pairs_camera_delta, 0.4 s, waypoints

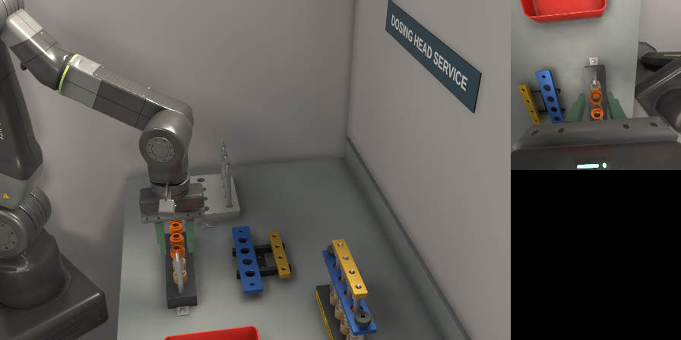R -146 141 1132, 2 86 52, -99 9 -12, 39. Camera 809, -2 -86 -51

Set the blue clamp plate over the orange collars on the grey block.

position x=+39 y=-35 z=+7 rotation rx=-0.1 ry=+0.1 rz=-0.2 grip=+12
